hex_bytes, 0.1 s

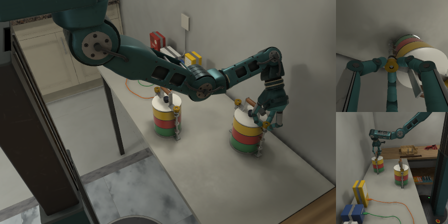R 334 682 699, 0 100 1, -35 -1 94, 23, tips 0 -20 152, 17 10 151, -16 9 152. Base. Camera 860, -2 66 75, 100 4 0

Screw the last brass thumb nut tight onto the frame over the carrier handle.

7FD8077F68007FA9CBDB58007DA7FE82480C80C7D181780C800800800
